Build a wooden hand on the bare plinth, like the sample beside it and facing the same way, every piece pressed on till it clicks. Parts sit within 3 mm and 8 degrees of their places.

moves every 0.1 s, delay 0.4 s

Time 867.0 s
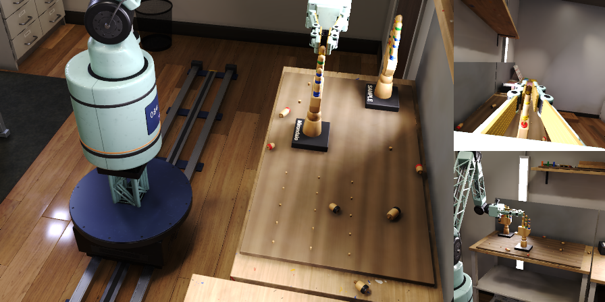C539 R560657547479501402402500521015e522552626

R500501500
hold
hold
R500501500501500500517
hold
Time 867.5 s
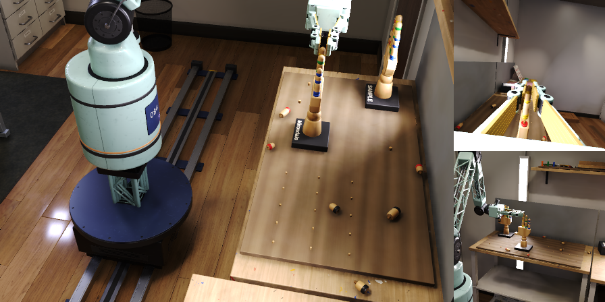C539 R560657547479500402402500521015e522553626

hold
hold
R501500503
R502500510
R502502518502500499500
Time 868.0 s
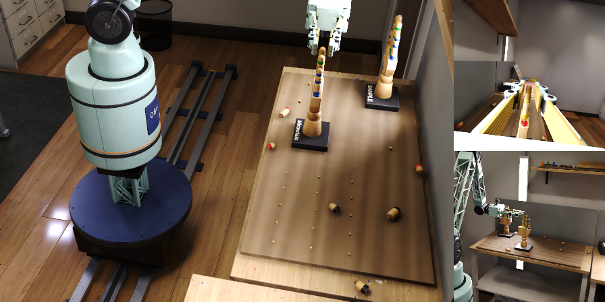C539 R560657547479501402402500521032e522552626

R501506523506501498500
R495515521513504496500
R488525516523506493500
R482533512530507490500
R479537511534508489500
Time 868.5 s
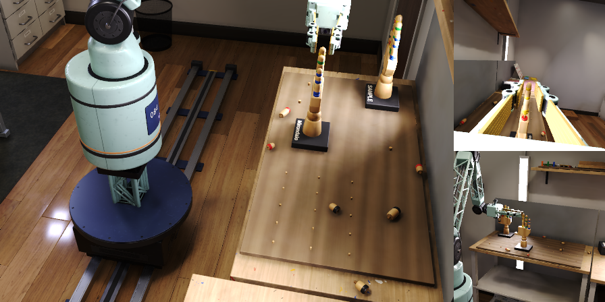C539 R561658553478505403402500522032e521551630

R481540511536508488500
R482540509537508487500
R484539508538508486500
R487539507537508486500
R488537507535508486500
